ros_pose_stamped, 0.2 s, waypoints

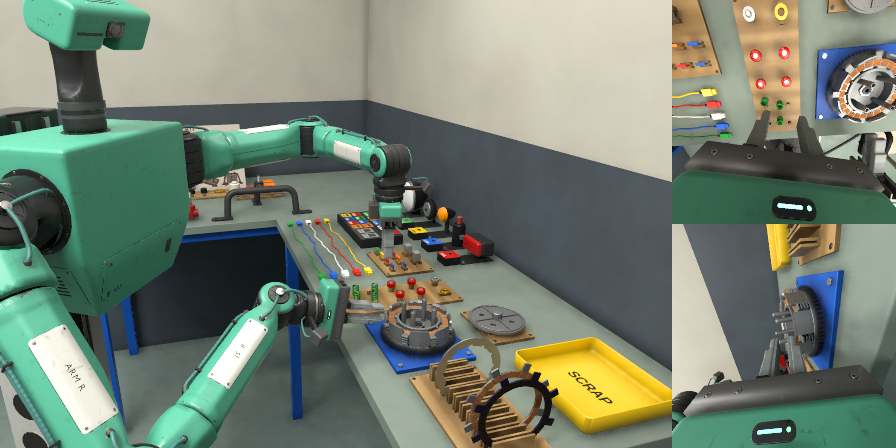R 556 135 90, 83 51 -21, -14 -18 -97, 12. L 542 341 145, 0 0 -100, 27 -96 0, 40. Base. Camera 714 -750 585, -25 91 -33, 97 26 0
right_pose: {position: {x: 0.5559, y: 0.1345, z: 0.0904}, orientation: {x: -0.694, y: 0.354, z: -0.326, w: 0.535}}
right_gripper: {position: 0.0125}
left_pose: {position: {x: 0.5418, y: 0.3409, z: 0.1450}, orientation: {x: 0.991, y: 0.137, z: -0.002, w: 0.000}}
left_gripper: {position: 0.0398}
base: {forward: 0.0000, left: 0.0000, turn_left: 0.000}

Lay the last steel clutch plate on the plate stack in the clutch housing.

right_pose: {position: {x: 0.5650, y: 0.1091, z: 0.0978}, orientation: {x: -0.737, y: 0.283, z: -0.358, w: 0.498}}
left_pose: {position: {x: 0.5419, y: 0.3407, z: 0.1450}, orientation: {x: 0.991, y: 0.137, z: -0.001, w: 0.000}}
base: {forward: -0.0001, left: -0.0001, turn_left: 0.000}
